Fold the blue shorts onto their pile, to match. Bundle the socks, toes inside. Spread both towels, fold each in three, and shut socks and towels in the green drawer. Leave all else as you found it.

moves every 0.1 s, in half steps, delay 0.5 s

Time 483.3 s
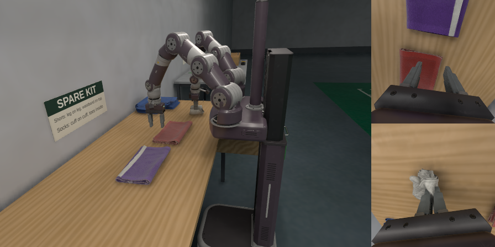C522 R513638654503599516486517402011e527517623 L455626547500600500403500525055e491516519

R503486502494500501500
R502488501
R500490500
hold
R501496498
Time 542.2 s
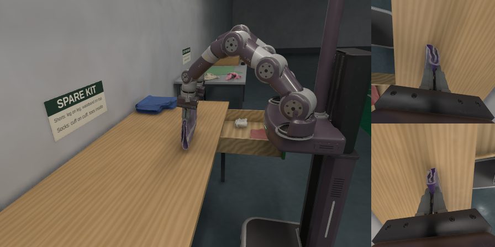C522 R513612584487599503596514476010e575512567 L500612529487599503404486523008e557517494

B468445501
B470448500
B472452500
B474456500
B476460501
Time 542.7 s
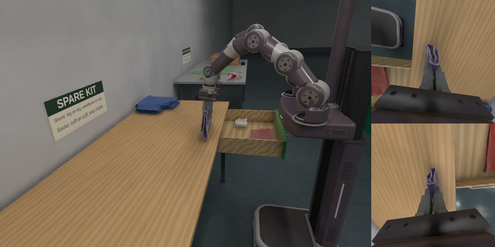C522 R540612612487599503596514477010e601512595 L527612557487599503404486523008e583518522

B479464501
B482469500
B485474500
B488479500
B492484500
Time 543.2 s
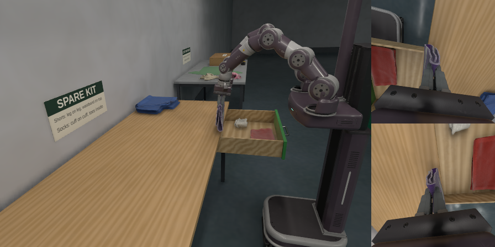C522 R561612634487599503596514477010e622512615 L548612579487599503404486523008e604518542

B495490500
hold
hold
hold
hold
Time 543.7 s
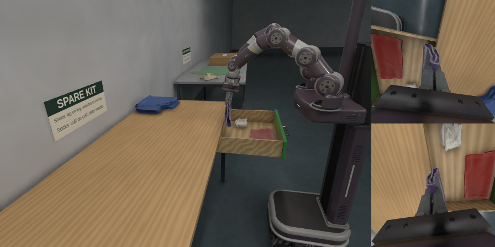C522 R573612646487599503596514477010e632512626 L560612591487599503404486523008e614518554

hold
hold
hold
hold
hold
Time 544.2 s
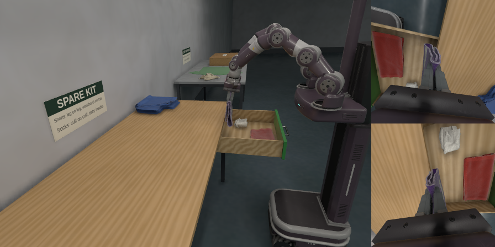C522 R574612647487599503596514477010e633512627 L561612592487599503404486523008e615518554

hold
hold
hold
hold
R506504499 L506504499503500500500
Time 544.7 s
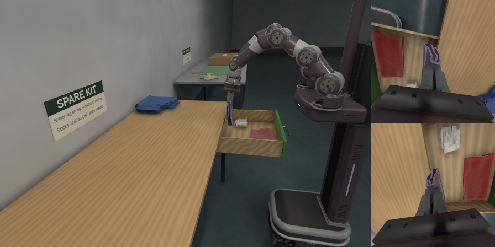C522 R574612647487599503596514477010e633512627 L561612592487599503404486523008e615518554

R512510501502500501500 L509512502
R515518504 L512518504506502499500
R518524506502502501500 L515522507506502499500
R522528507502502501500 L518526506508502499500
R521530506503500502500 L518532506
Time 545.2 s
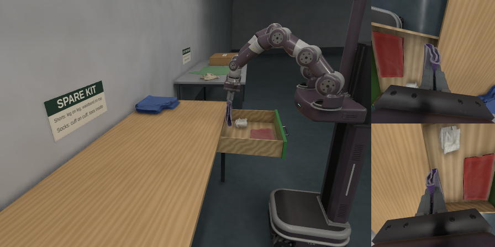C522 R574612647487599503596514477010e633512627 L561612592487599503404486523008e615517554

R513534503 L512534504504500501500
R507536501502500501500 L506538499
R501538498 L501538498
R501538498502500501500 L501538498502500501500
R501538498 L501538498
